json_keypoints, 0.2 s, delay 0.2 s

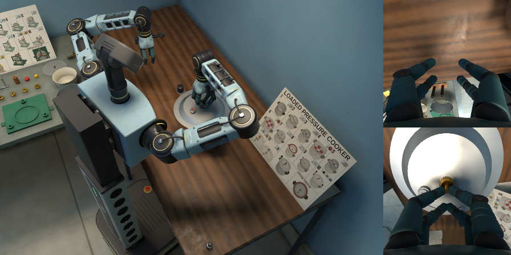R 371 -97 234, -2 -8 -100, 94 -33 0, 2, tips 17 -9 130, 19 9 131, -19 4 130, -19 -6 130. L 364 295 233, 0 0 -100, -41 -91 0, 39, tips 18 28 131, 19 -28 131, -19 -27 131, -19 27 131. Base. Camera -290 -797 1282, 40 47 -78, 76 -65 0
{"right": {"points": [373.6, -88.1, 353.9, 360.2, -93.4, 234.2, 381.2, -100.8, 234.3], "thumb": [17.5, -9.4, 130.5], "index": [18.6, 9.0, 130.7], "middle": [-18.6, 4.5, 130.2], "ring": [-18.6, -5.7, 130.2]}, "left": {"points": [363.7, 294.3, 353.0, 351.4, 267.7, 232.9, 375.6, 321.9, 233.1], "thumb": [18.0, 27.7, 131.3], "index": [18.6, -27.9, 131.0], "middle": [-18.6, -27.5, 131.2], "ring": [-18.6, 27.3, 130.9]}, "base": [0.0, 0.0, 0.000]}

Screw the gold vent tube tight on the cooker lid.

{"right": {"points": [369.4, -83.9, 354.5, 355.8, -81.5, 234.9, 367.1, -98.0, 235.0], "thumb": [18.4, 5.6, 123.5], "index": [16.6, -17.0, 115.7], "middle": [-18.6, -17.4, 115.9], "ring": [-18.6, 16.4, 116.7]}, "left": {"points": [363.7, 294.9, 352.8, 351.4, 268.2, 232.7, 375.7, 322.7, 232.9], "index": [18.6, -27.6, 131.0], "middle": [-18.6, -27.3, 131.2], "ring": [-18.6, 27.2, 131.2]}, "base": [0.2, 0.0, 0.000]}
